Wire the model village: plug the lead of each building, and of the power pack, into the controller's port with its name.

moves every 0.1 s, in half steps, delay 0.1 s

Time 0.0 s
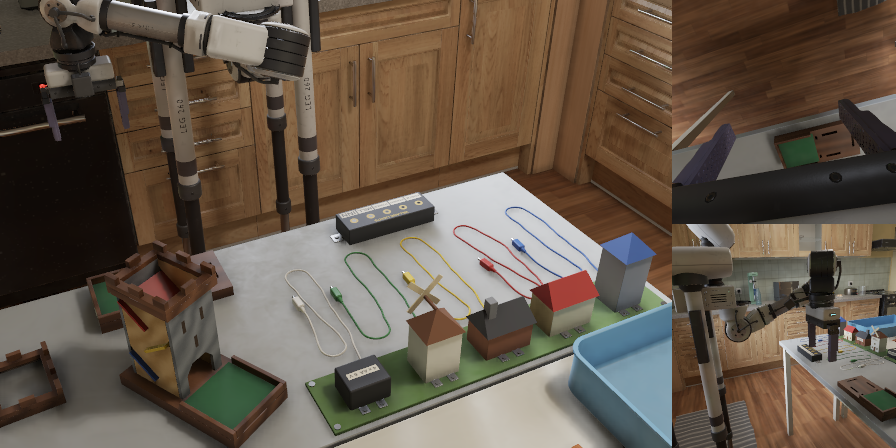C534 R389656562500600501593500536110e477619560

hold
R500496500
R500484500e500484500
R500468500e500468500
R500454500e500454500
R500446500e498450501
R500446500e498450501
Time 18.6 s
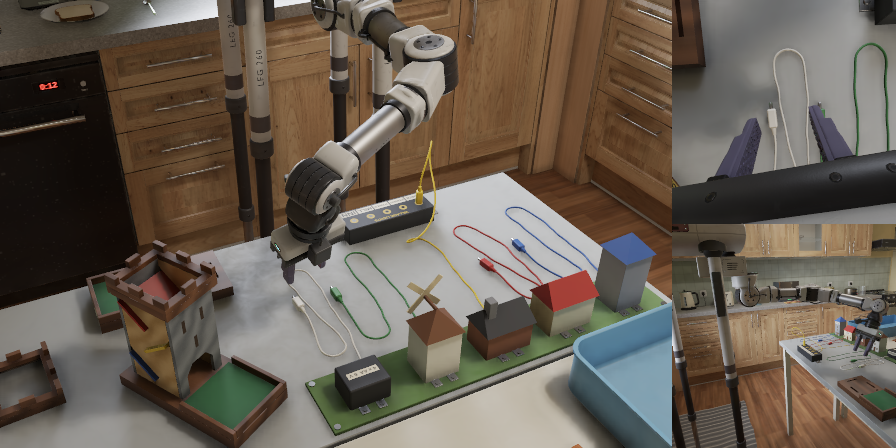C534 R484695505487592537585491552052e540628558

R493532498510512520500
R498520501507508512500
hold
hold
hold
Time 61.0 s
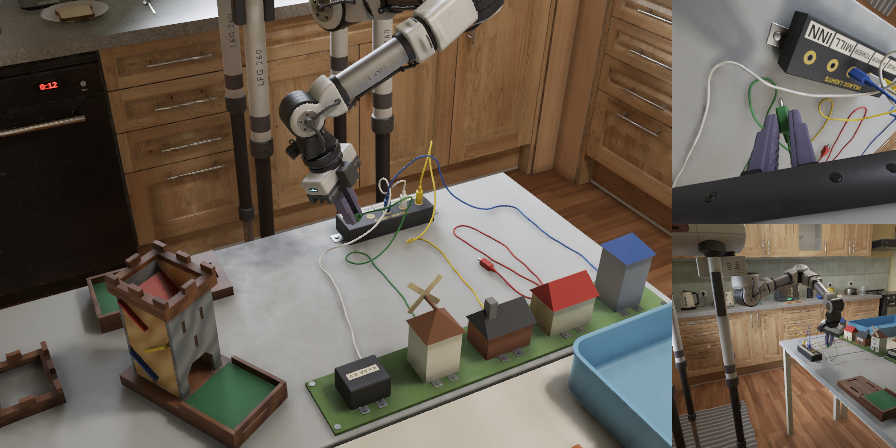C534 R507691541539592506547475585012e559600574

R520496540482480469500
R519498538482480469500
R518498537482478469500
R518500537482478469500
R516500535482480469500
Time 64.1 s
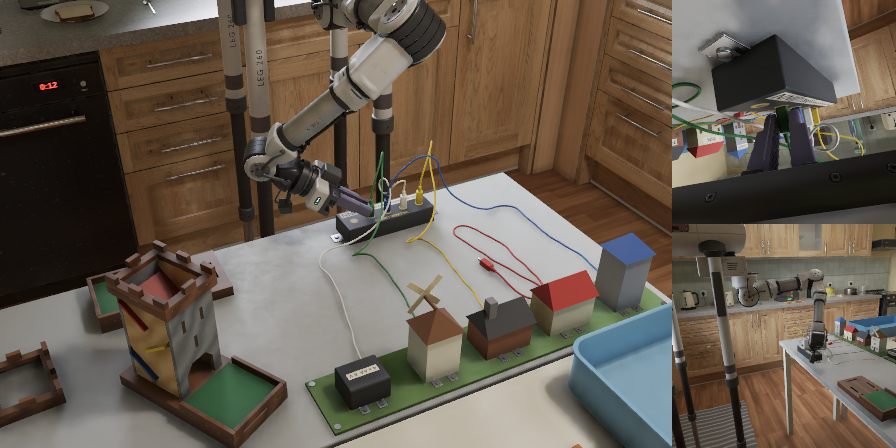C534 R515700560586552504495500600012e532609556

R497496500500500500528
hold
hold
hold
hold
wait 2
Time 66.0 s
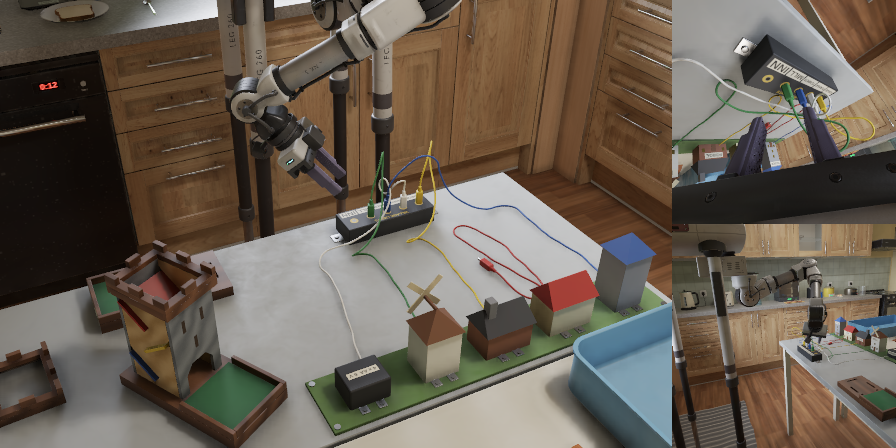C534 R501682559565576499518486597040e542593565

R539454486517518530500e606494578
R551464482517518530500e614528582
R562472479517518530500e608536587
R571480474517518530500
R577486472517520530500
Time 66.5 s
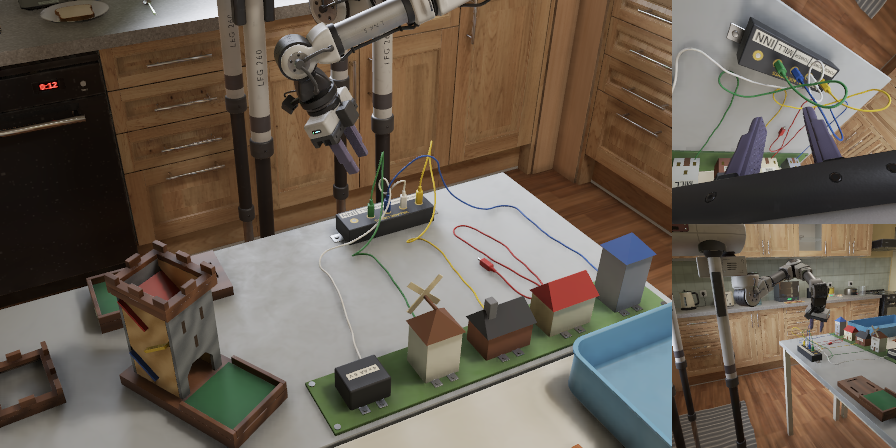C534 R512671555543590503538479590040e567593585

R583494470516520531500
R584498469516520531512
R585506466517518530500
R584514462516520528500
R586524461516520528500
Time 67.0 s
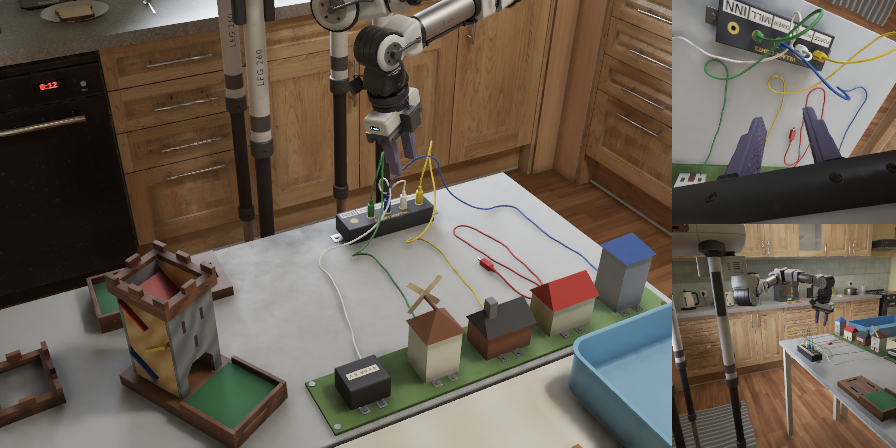C534 R532669547518598512557480579045e584601605

R586532458517520530500
R585540456517518530500
R582548453516518528500
R578556454515518526500
R575562456515518526500
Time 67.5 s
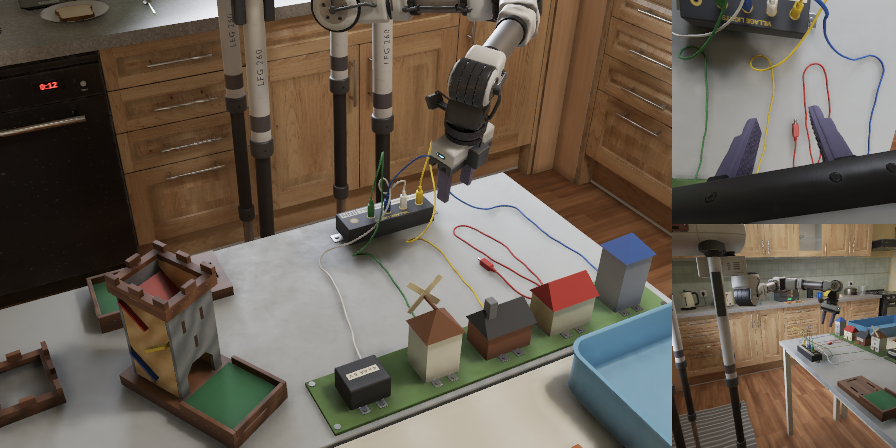C534 R553677536495597525574487566052e587614607

R564574465515518526500
R548582474514518525500
R525584486510516520500
R506574495508512514500
R497546500505506506500
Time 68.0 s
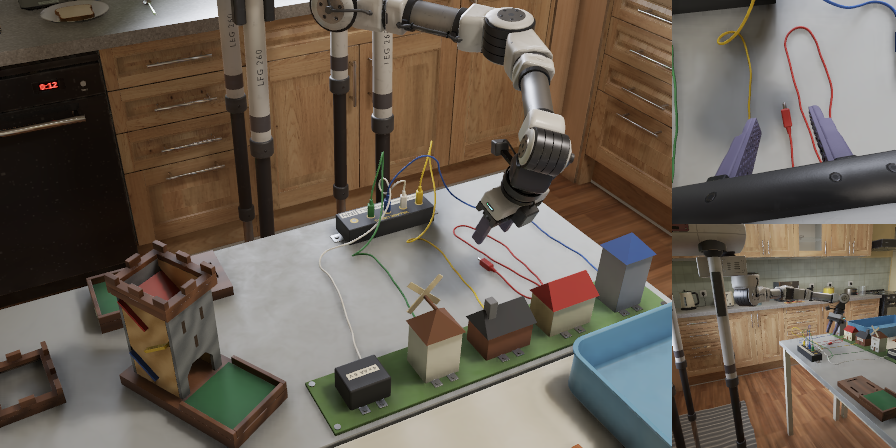C534 R567696528478590538584498554052e582629596

R497518500
hold
R500500500500500500500
hold
hold
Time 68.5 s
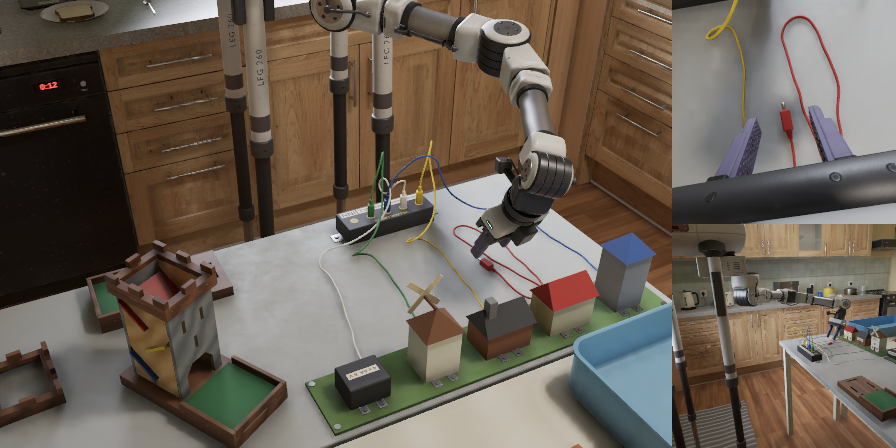C534 R567701528476588540586500552052e580633594

R499516498500500500468
R499532498
R499540498
R500534497
R500528497
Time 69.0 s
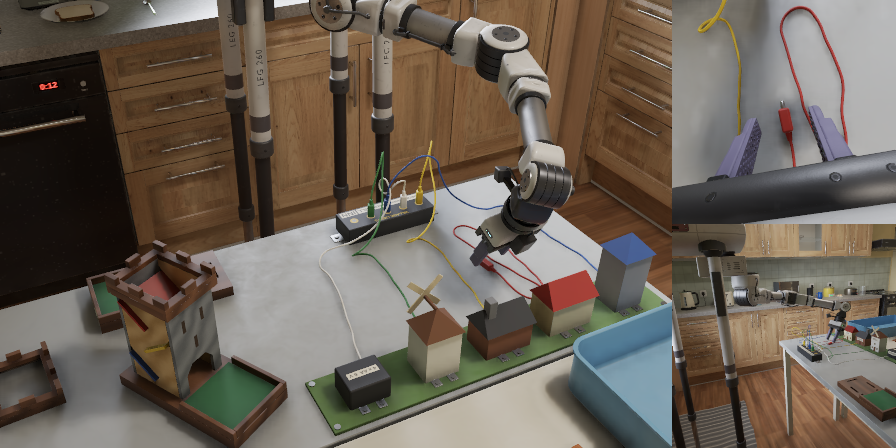C534 R567707528475588541586500552046e579636593

R500524500
R500516500
hold
hold
hold
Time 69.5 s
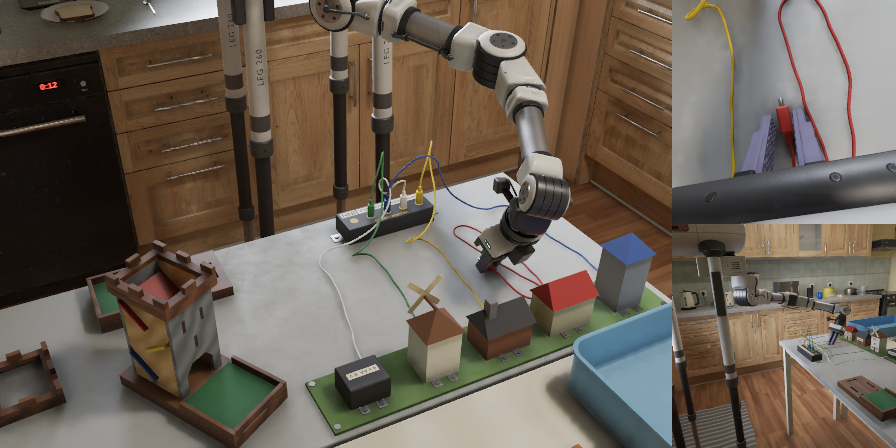C534 R567711528475588540586500552020e578638592

R500504500499498498480
hold
hold
hold
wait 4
R504478502498498494500
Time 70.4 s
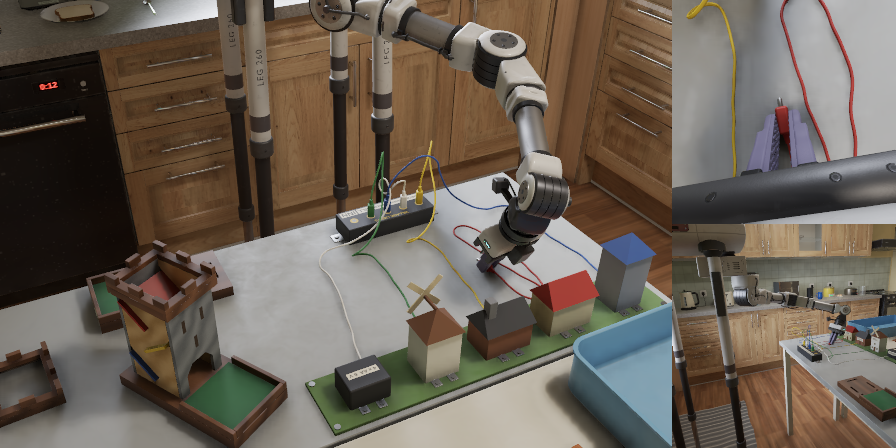C534 R567711527475588540585501552012e578638592

R504448499496494488500
R498418497491490482500
R483408498489486478500
R457416500485484474500
R430434500484484472500
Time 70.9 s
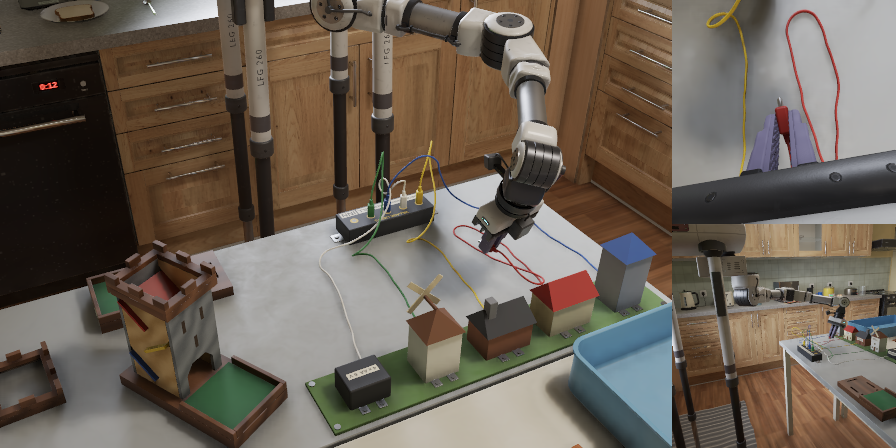C534 R566698527484593533581494558012e582629597

R407454500484484472500
R398468501485484474500
R395480504486484475500
R395484504486484475500
R395488507485484474500
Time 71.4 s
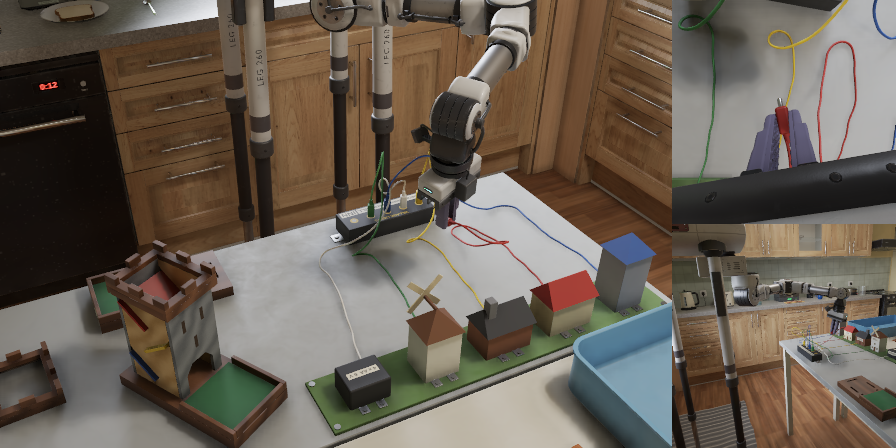C534 R544686528504598520570483570012e582617596

R397490510484484472500e464478449
R408494514483482470500e456476445
R419496519483482470500e455478446
R434500522483482470500e450476447
R445502526484482472500
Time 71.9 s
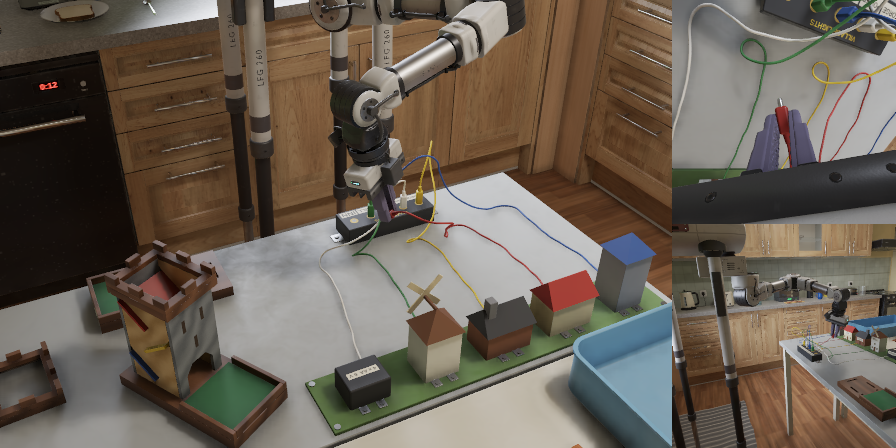C534 R520684531526596509554478582012e572610584

R458506531484482472500
R468506534484482469500
R478508537484482469500e440472457
R486510538484482469500e436462461
R494512542484482469500e441472464
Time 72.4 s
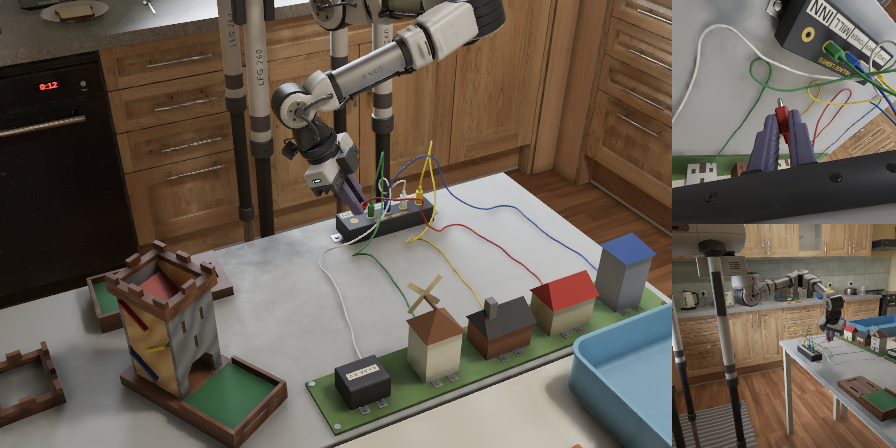C534 R510685539550587501534479591012e559605572

R497514542483482470500e444492465
R497514542483482470500e438492464
R498514541484482469500e428488464
R499512538484482469500e429500466
R496514535483482470500e435518466
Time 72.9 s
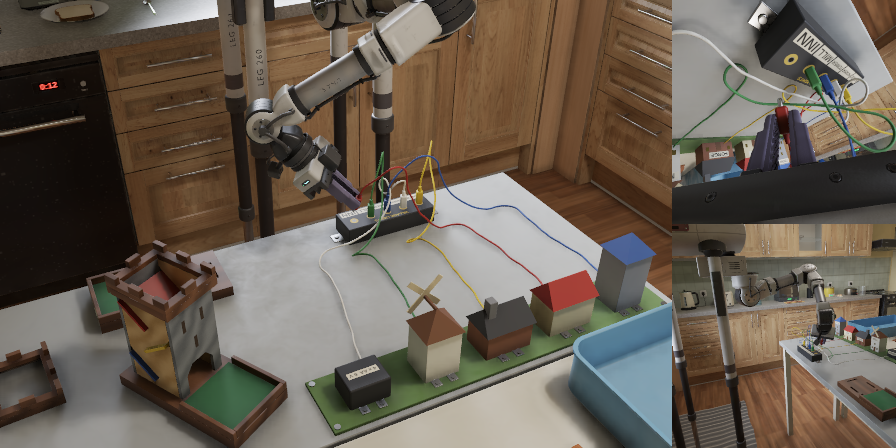C534 R509689550571570499515486598012e543600563

R496518528484482472500e432518469
R496520521487484472500e426514471
R497518512488486477500e436516478
R495516506490488483500
R498510501494492489500
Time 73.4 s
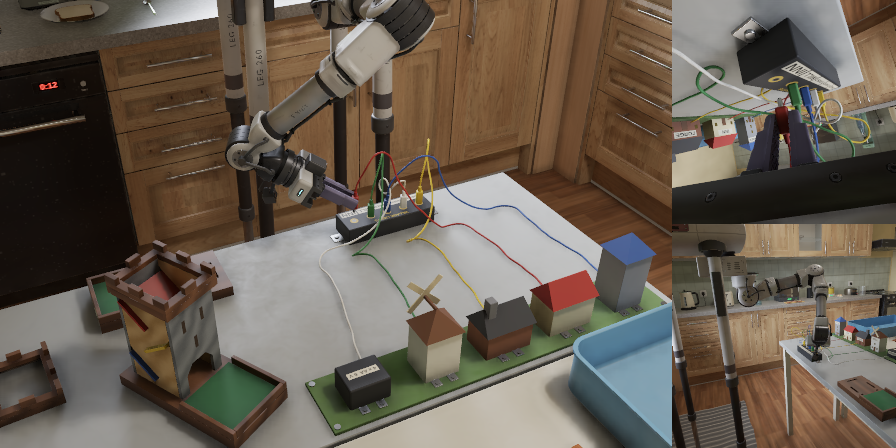C534 R508693556586551503499497600012e526604555

R498504501
hold
hold
hold
R502508499
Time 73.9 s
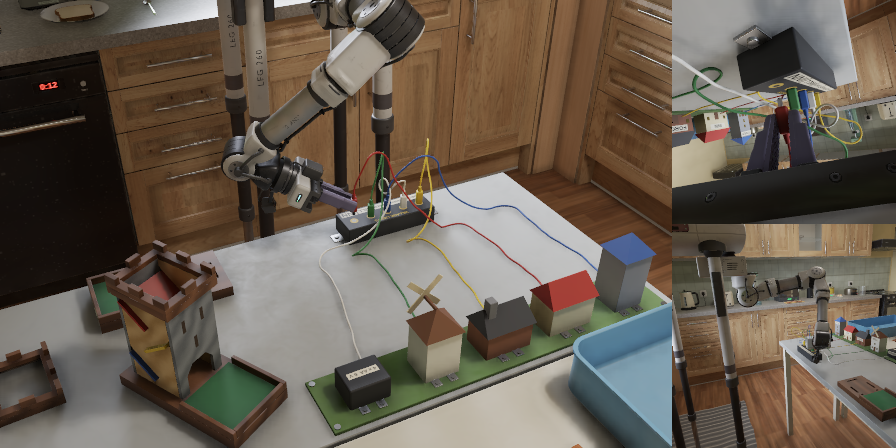C534 R508694556588547504495500600012e523606554

R502516499501502502500
R502522499
R500520500
R500518500
R500518500498500501500
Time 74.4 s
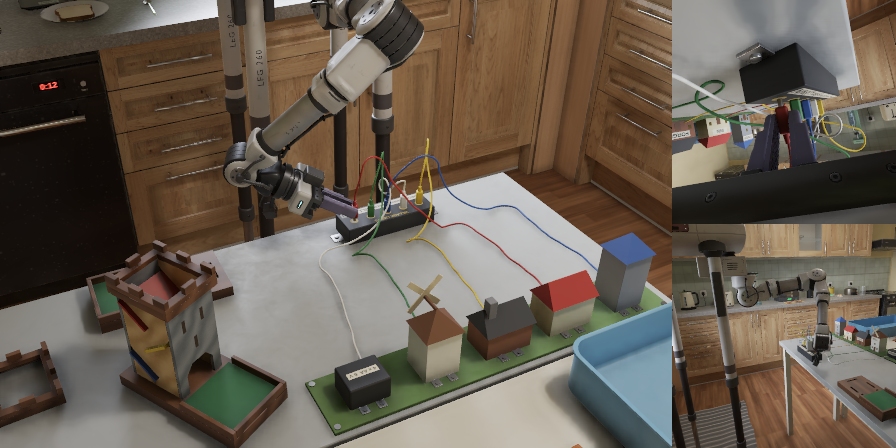C534 R508698556588547504496499600012e523609554

R500522500
R500524500
R502524499
hold
hold
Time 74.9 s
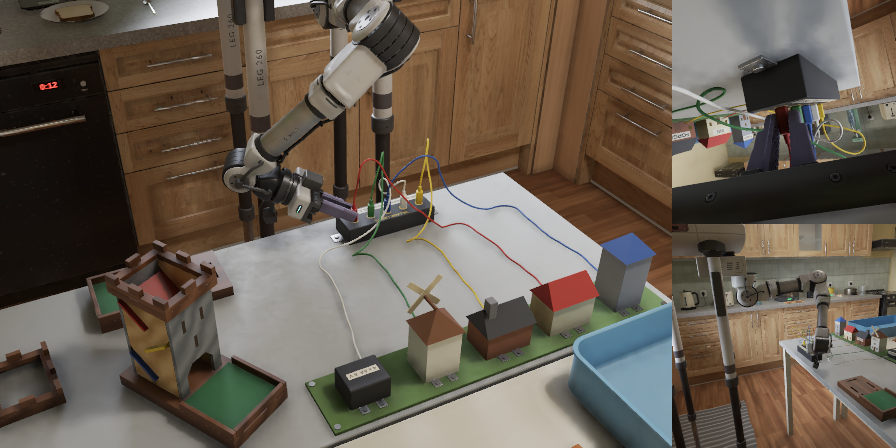C534 R508700556589545504496500600012e521611553

R500506500
R500500500
R500498500
hold
hold
R500498500500500500528
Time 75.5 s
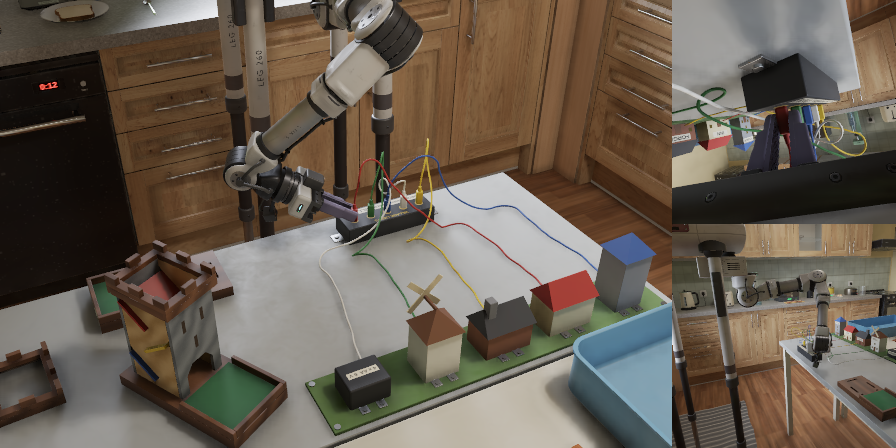C534 R508700556588547504496500600012e522610553

hold
hold
hold
hold
hold
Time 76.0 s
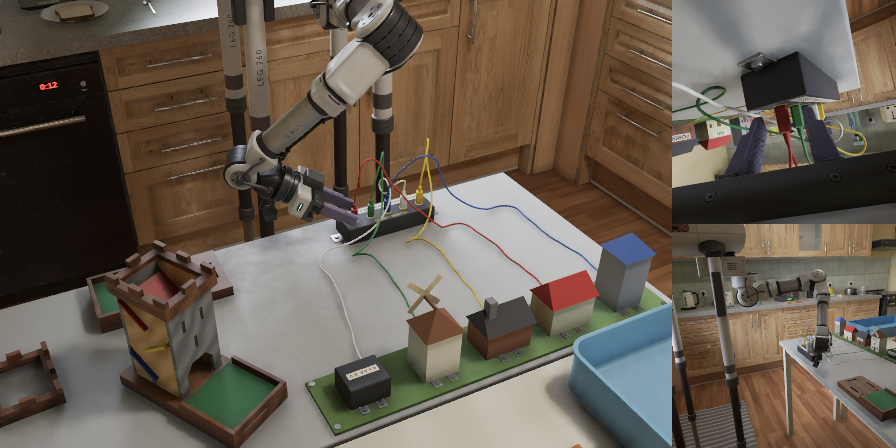C534 R508700556588547504496500600040e523610553

hold
hold
R469488498e459480496
R438472497e431468494
R428446497
R443430498
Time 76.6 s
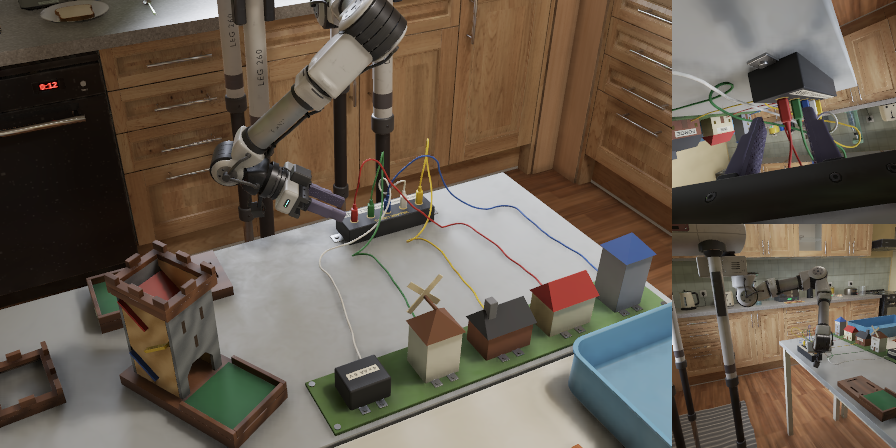C534 R500696556588547504496500600040e516607553

R463426498
R477440500
R490466500
R497488500
R500498500
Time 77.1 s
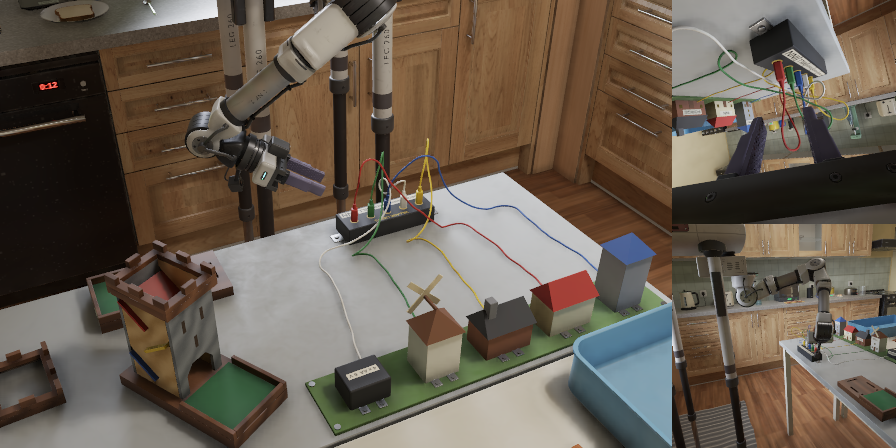C534 R493682556588548504496500600040e512597555

hold
hold
hold
hold
hold
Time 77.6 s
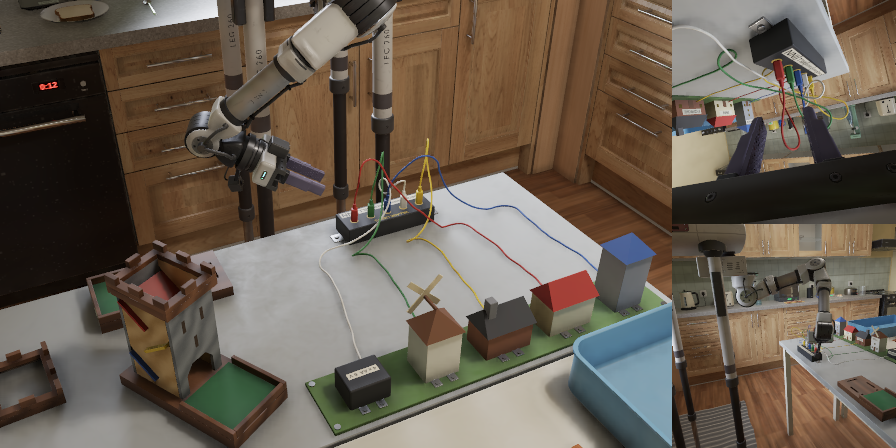C534 R493682556588547504496500600040e512597555

hold
hold
hold
hold
hold
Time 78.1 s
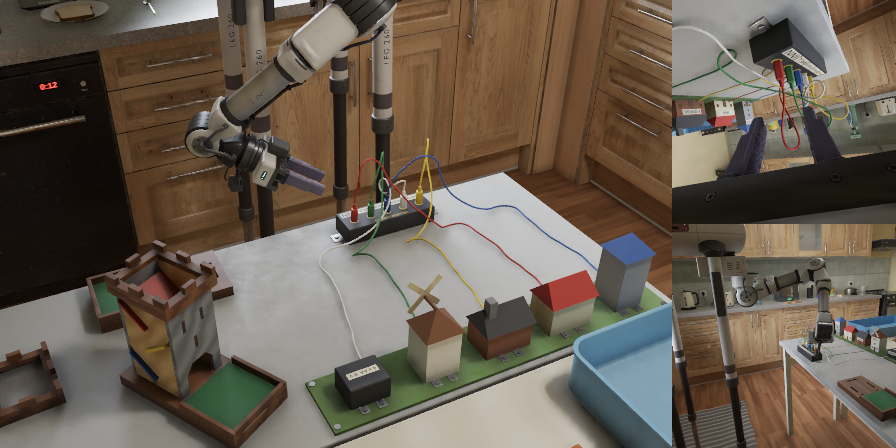C534 R493682556588547504496500600040e512597555

done
